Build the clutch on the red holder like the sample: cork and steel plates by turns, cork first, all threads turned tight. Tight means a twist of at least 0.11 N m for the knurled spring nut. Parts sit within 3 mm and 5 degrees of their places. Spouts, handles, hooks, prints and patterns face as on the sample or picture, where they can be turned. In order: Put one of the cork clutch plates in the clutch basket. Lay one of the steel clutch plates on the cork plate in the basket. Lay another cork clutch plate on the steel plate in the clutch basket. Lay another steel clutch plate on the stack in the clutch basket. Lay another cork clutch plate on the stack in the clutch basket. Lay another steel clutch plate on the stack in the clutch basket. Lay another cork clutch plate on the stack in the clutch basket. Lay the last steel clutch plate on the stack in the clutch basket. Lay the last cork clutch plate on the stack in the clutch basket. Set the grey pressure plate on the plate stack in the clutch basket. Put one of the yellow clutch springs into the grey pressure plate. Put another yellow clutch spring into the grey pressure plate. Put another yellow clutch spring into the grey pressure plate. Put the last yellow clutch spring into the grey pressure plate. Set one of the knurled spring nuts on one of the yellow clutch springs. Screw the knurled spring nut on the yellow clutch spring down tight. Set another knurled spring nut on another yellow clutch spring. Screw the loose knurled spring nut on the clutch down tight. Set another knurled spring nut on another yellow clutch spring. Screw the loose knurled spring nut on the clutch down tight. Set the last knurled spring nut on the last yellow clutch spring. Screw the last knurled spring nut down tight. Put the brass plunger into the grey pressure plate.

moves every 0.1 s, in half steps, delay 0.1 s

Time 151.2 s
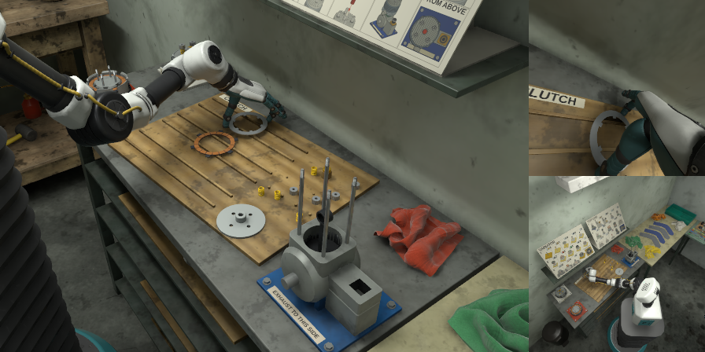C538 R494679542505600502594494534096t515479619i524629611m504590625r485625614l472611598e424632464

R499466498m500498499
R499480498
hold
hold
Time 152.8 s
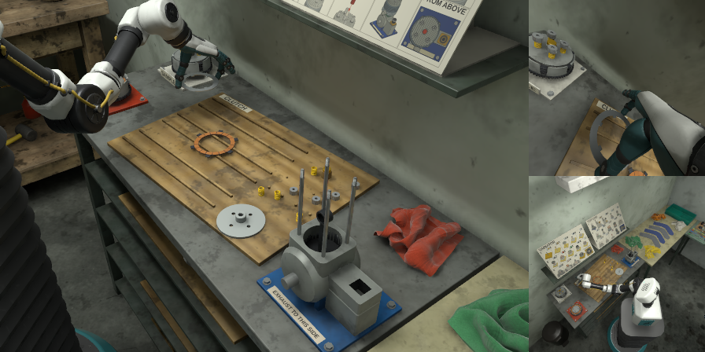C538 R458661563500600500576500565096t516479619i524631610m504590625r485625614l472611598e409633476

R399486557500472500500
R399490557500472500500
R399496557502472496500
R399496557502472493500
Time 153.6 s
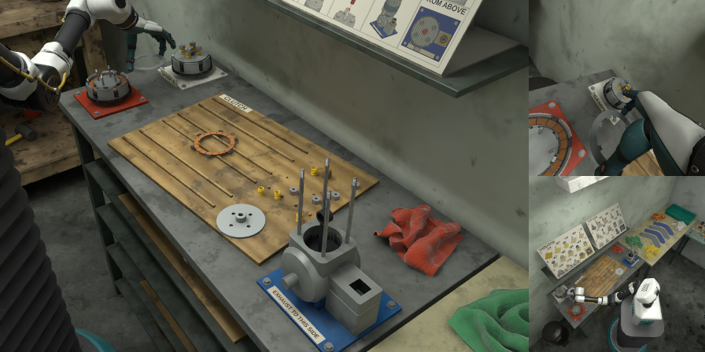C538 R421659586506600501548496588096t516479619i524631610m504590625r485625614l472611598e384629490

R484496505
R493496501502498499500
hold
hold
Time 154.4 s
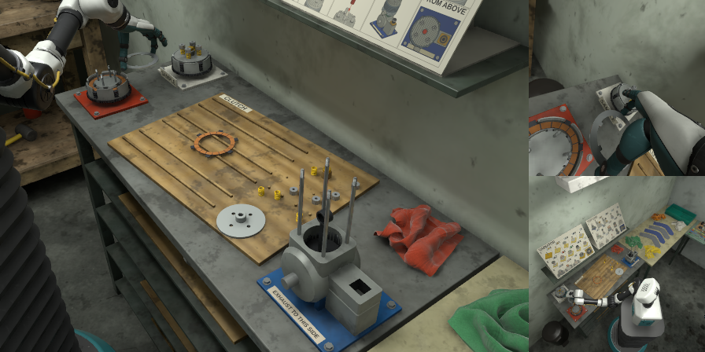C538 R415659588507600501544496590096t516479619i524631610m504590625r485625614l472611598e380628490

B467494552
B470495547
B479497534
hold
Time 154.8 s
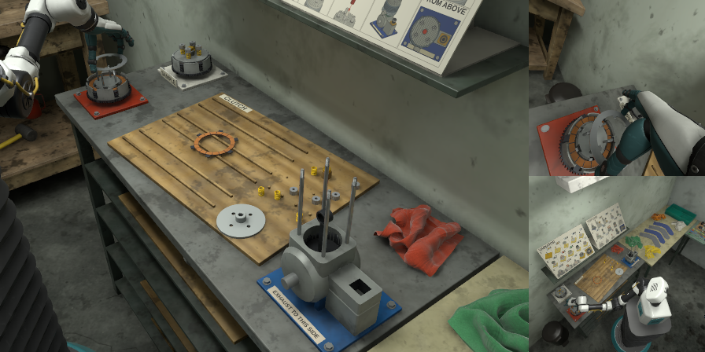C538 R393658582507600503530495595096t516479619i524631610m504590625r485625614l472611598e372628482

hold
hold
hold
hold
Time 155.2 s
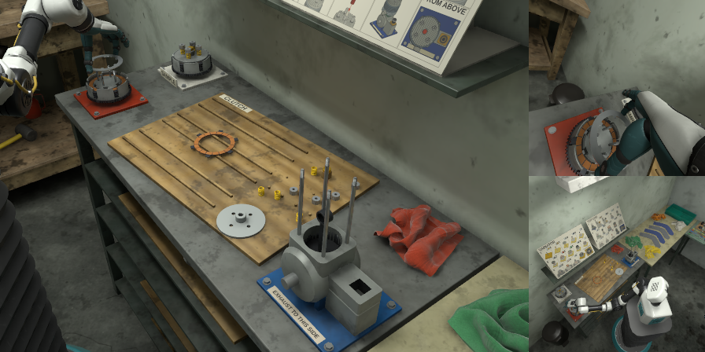C538 R393659585507600502530496595096t516479619i524631610m504590625r485625614l472611598e372628482

hold
hold
hold
hold
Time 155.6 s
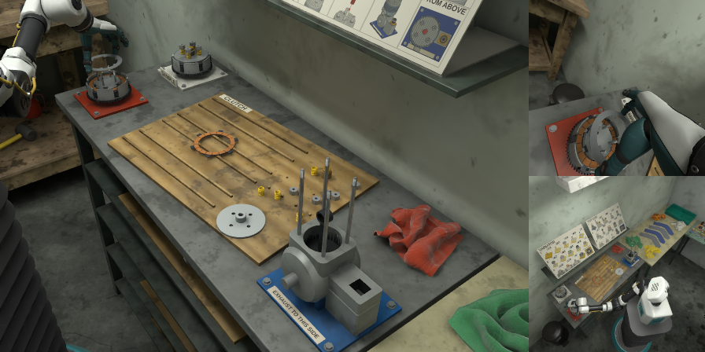C538 R392659583507600503530495595096t516479619i524631610m504590625r485625614l472611598e372628482

hold
R498516501
R500534500
R499546498
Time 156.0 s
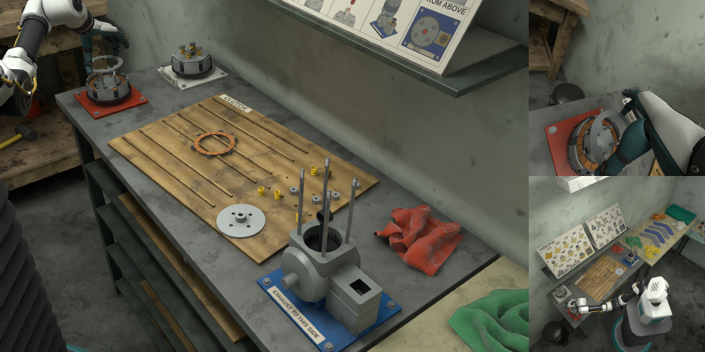C538 R393663584507600502530496595096t516479619i524631610m504590625r485625614l472611598e373628482

R499542498
R498534497
R498522497
R497512499
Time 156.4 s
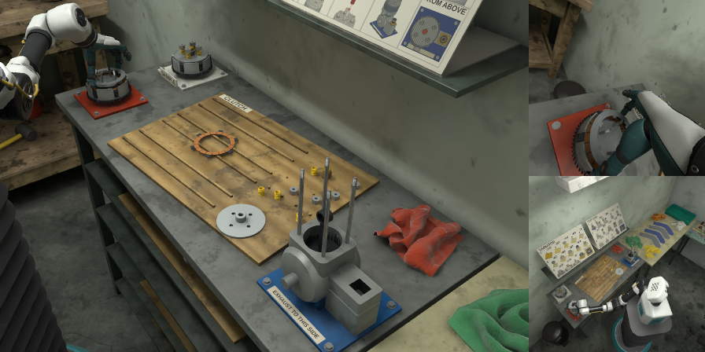C538 R393671584507600502530496595096t516479619i524631610m504590625r485625614l472611598e373629481

R497508499
R499502498
hold
hold
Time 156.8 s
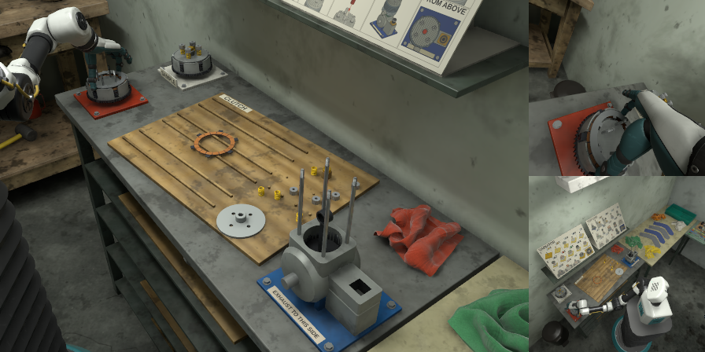C538 R393672584507600503530495595096t515479619i524631610m504590624r485625614l472611598e373629481

hold
Rt500502501m500498500
Rt500501500m500499500
Rt500499499m500501500r500501499l500501499
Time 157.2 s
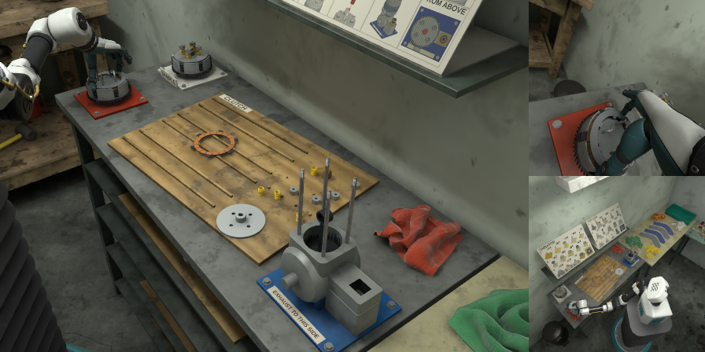C538 R393672584507600503530495595096t515479619i524631610m504590624r485625614l472611598e373629481

Rt500497498i500503497m500503500r500503497l500503497
Rt501495496i500505495m500505500r500505495l500505496
Rt500492494i499498501m500521498r501500498l500504497
Rt498495496i498494504m500526494r502492504
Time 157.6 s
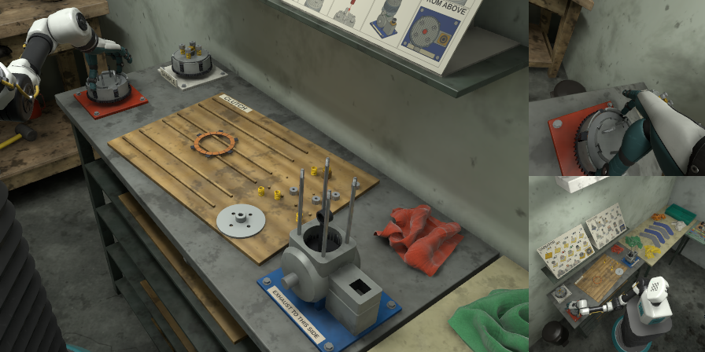C538 R393672584507600503530495595096t515475616i524631610m504594624r485628610l472613596e373629481

Rt500501501i498488507m500519495r502490506
Rt500506504i498491504m500507497r501491505l500499501
Rt497508504i499495502
Rt499503502i500501499
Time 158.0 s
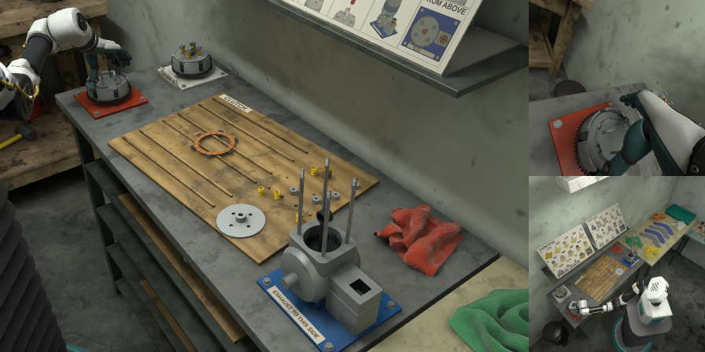C538 R393672584507600503530495595096t515475616i521616620m503616620r487618616l472614595e373629481

Rt500502501r500499500
R497494499t502501500i500504497
R497482499t503501500i500504497
R499468498t501500500i500504497
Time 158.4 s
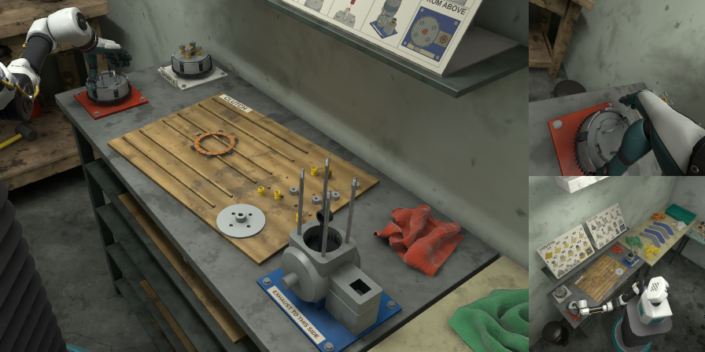C538 R393672584507600503530495595096t514479618i521614621m503616620r487616616l472613596e373629481

R498450497t501500500i500504497
R498440497i500504497
R497446499i500503497
R497462499
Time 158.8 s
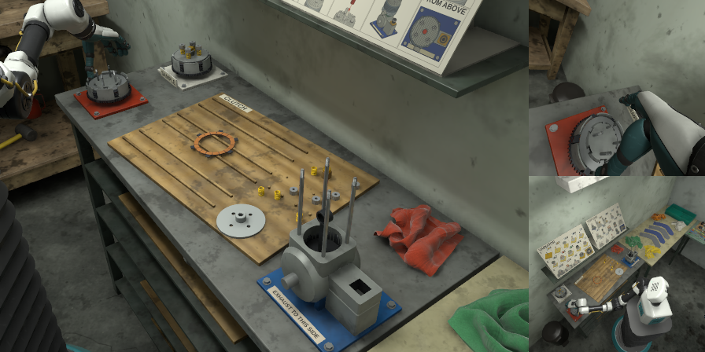C538 R393662584507600503530495595096t516479618i521614621m503616620r487616616l472613596e373629482

hold
hold
R498496497
hold
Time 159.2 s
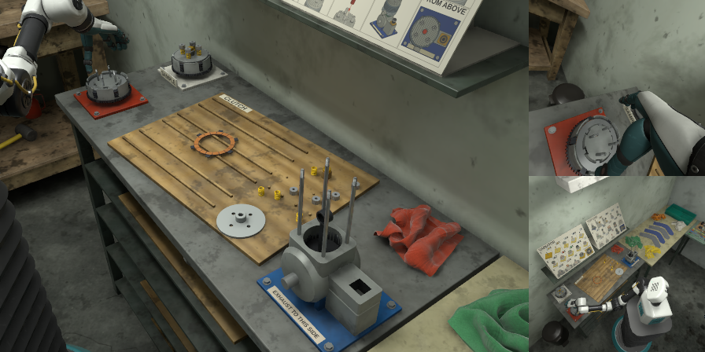C538 R393659584507600503530495595096t516479618i521614621m503616620r487616616l472613596e372628483

hold
R518498483499506503500t499498500i500504497m501501499r500502499l500501499
R542498465498514505500t499497499i500504497
R568496445499522507500i500504497
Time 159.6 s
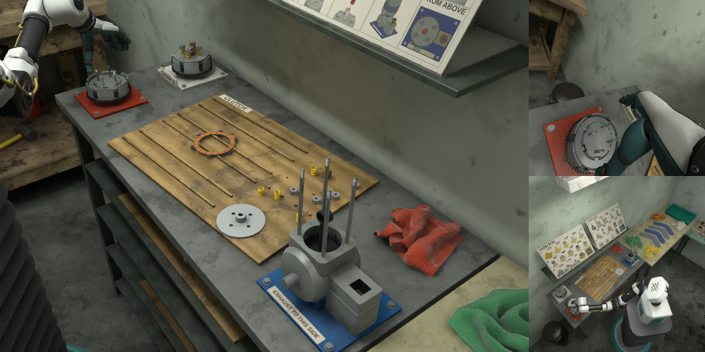C538 R395659582506600502532496595096t515478618i521614621m504616619r487617616l472613596e373628482

R581496431498526508500t500499499i501504496
R590496424497528506500i501504497
R589498426499528505500l499502498
R587500427499528503500i500501499
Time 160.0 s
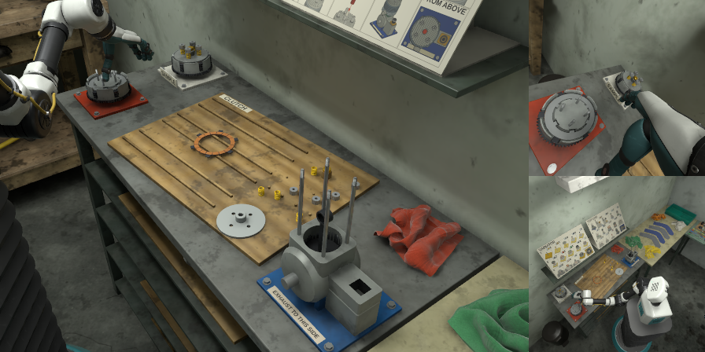C538 R412659568501600500550499587096t515477617i521617618m504617619r487618615l473613596e383635474

R587504427498528501500
R585510427500528500500
R586518426500530500500
R585522427499528498500
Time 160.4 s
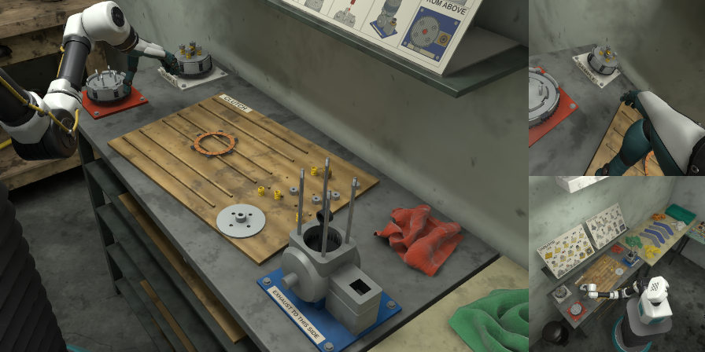C538 R433662552500600501568500573096t515477617i521617618m504617619r487618615l472612597e401641459

R586524428499528498500
R586526428500528500500
R586524428500528500500
R586524428499528498500
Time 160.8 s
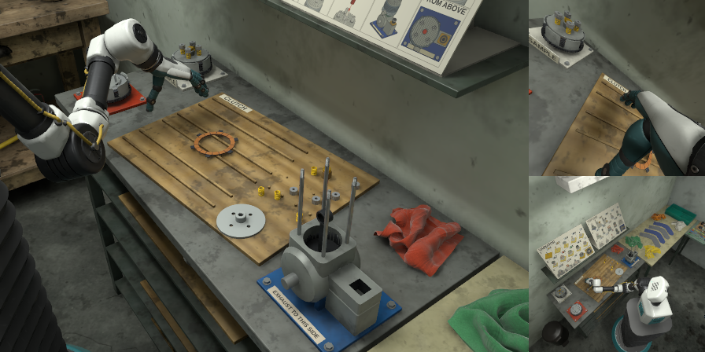C538 R449667539500600501580500560096t515477617i521617618m504617619r487618615l472612597e413641449

R581524431501526497500
R573522438501524497500
R560516448501520497500
R544510464499516498500
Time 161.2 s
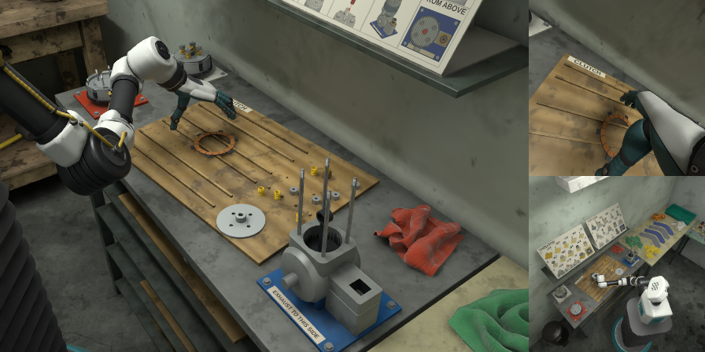C538 R467672524501600501590498543096t515477617i521617618m504617619r487618615l472612597e431634433

R527506475500510500500
R510502490
hold
R498498501
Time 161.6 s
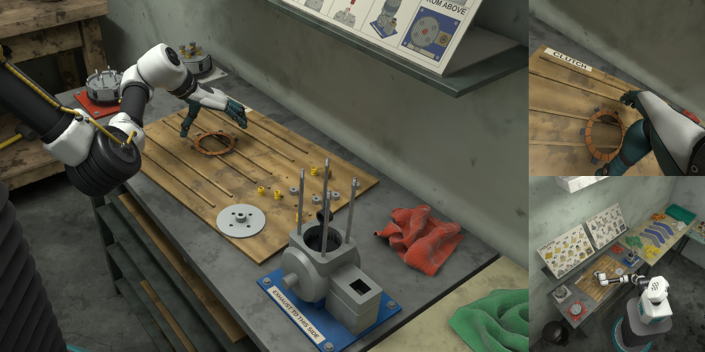C538 R471674521501600501592498539096t515477617i521617618m504617619r487618615l472612597e434631430

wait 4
R498498501
hold
hold
hold
R497514499499500498500
R496532500
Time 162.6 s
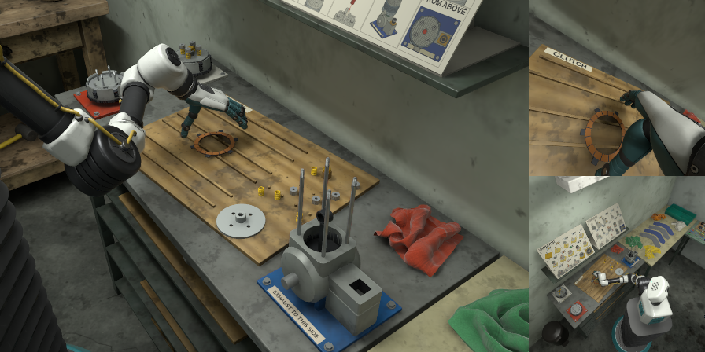C538 R471674521501600501592498539096t515477617i521617618m504617619r487618615l472612596e433632431

R497538502
R498532501
R500524500
R497516499
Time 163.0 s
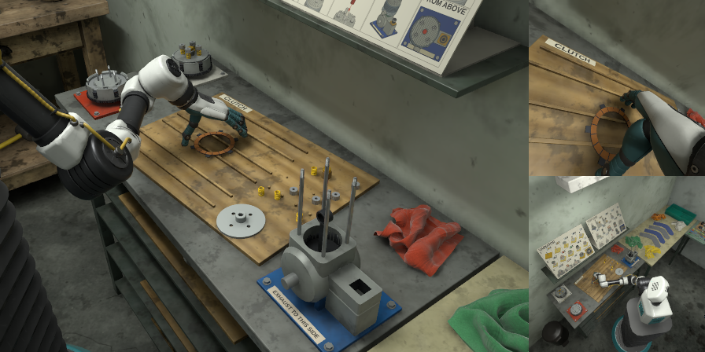C538 R471682521502600500592498539096t515477617i521617618m504617619r487618615l472613596e429635431

hold
R498500501
hold
hold
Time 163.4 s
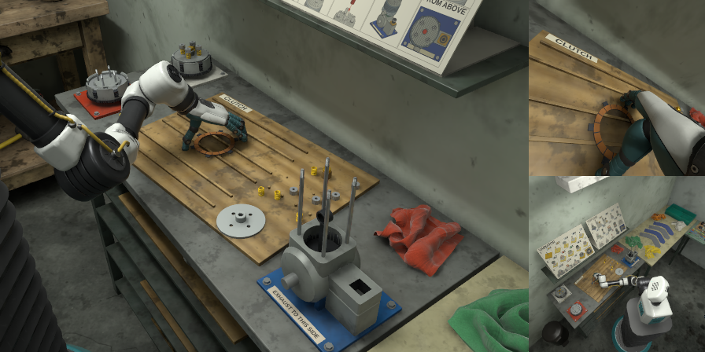C538 R471684521502600501592498539096t515477617i521617618m504617619r487618615l472613596e428635432

R497496499t500503502i500493504m500495503r500494504l500496503
Rt500505503
Rm500495503r500494504
Rm500497502r500497501
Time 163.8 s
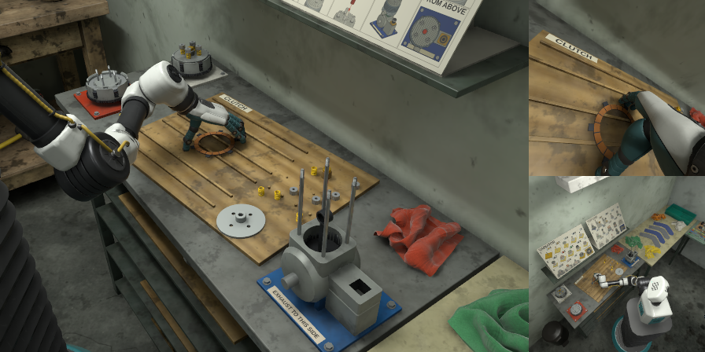C538 R471684521502600501592498539096t515480619i521611621m504614621r487613619l473608600e428635432

Rt500502501l499501499
Rt500502501
Rt500504502i500498501
Rt500511503i500494502m500495501
Rt500517504i500491503m500493501r500494502l499498501
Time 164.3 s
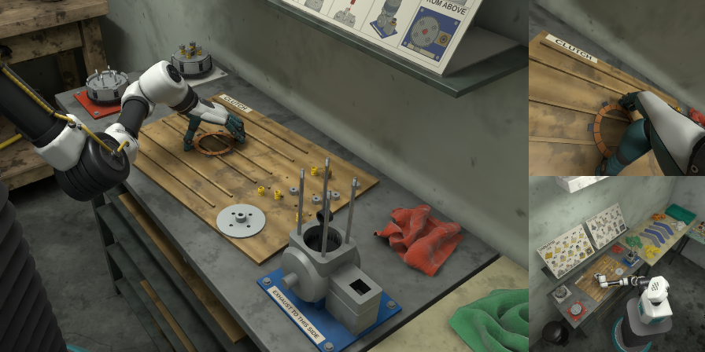C538 R471683521502600501592498539096t515481620i521610622m504613622r487611619l473605601e428635432

Rt500513503i500494502m500494501
Rt500510503i500497501m500493502r500495502
Ri500497502m500491503r500495501l499500500
Rt499506502i500499501m500492503l500501500
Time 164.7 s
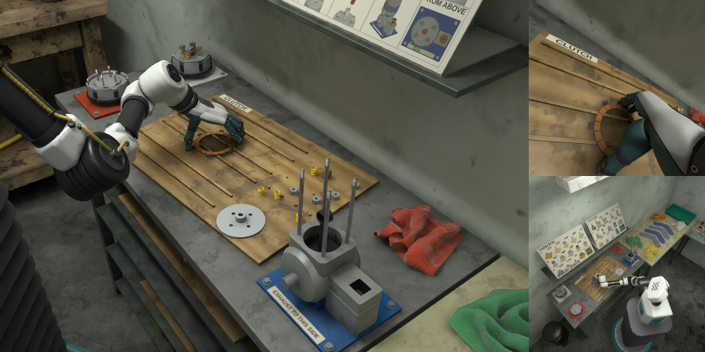C538 R471683521502600501592498539096t515486621i521604624m504614622r487606621l472600604e429635432

Rt499506502i500504498r499506498
Ri501503499
Ri502503499m500494502
Ri504503499r499507497
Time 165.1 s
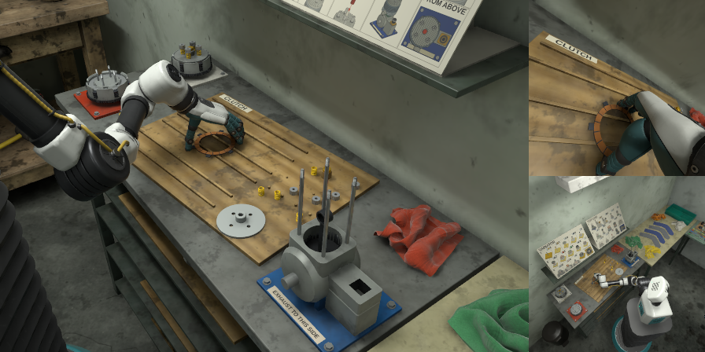C538 R471683521502600501592498539096t515485621i521605625m504613623r487608620l472601604e429635432

Ri505503499m500493502r499507497
Rr499507497
Ri502503499r499507497
Ri499503499r499507496
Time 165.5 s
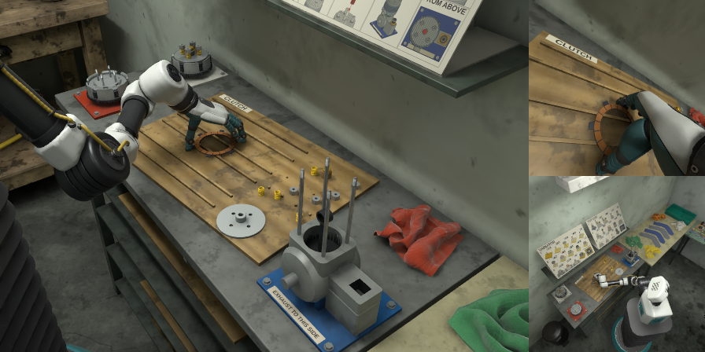C538 R471683521502600501592498539096t515485622i526608624m504614623r486616617l472601604e429635432

hold
hold
R498494501i498504498r500505498
R498486501
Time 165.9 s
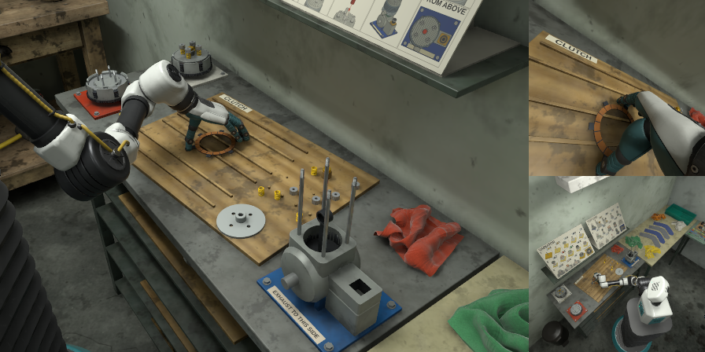C538 R471683521502600501592498539096t515485621i525610623m504614623r485623613l472601604e429635432

R498472501i499504498r500504498
R497460499i500504498r500504498
R497458499
R497468499i500504498
